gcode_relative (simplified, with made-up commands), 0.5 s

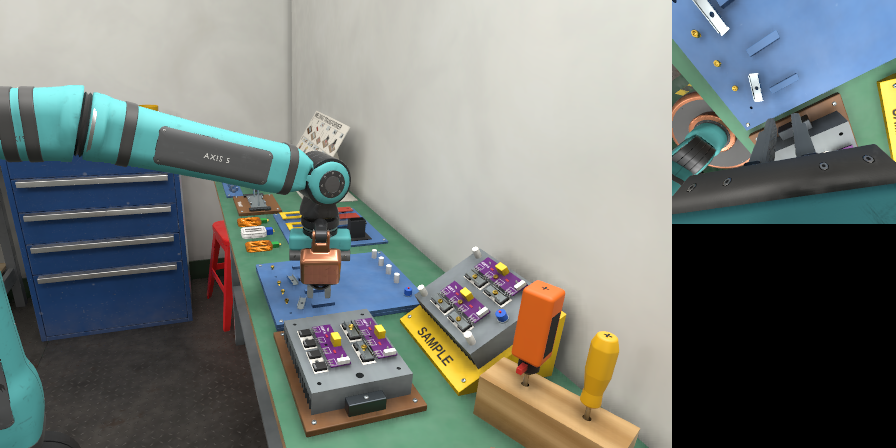R 488 -285 59, -1 0 -100, 53 -85 0, 22. Base. Camera -185 -689 497, 82 45 -36, 49 -87 3

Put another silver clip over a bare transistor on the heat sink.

G91 G1 X21.9 Y37.3 Z-17.2 A-0.2 B0.0 C-5.1 S21.9
